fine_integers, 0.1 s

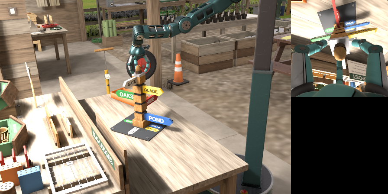R 575 289 373, 0 0 -100, -58 82 0, 74, tips 0 -45 152, 39 23 152, -40 23 152. Base. Camera -90 1878 892, 34 -86 -38, -94 -35 -5
57466,28876,37335,9483,-29921,35,7444,0,-4541,15214,3936,2272,15243,-3959,2285,15239,0,0,0

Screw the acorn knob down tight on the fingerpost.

57471,28889,37973,9550,-29899,34,7500,0,-4489,15205,3931,2261,15230,-3993,2318,15198,2,-1,2
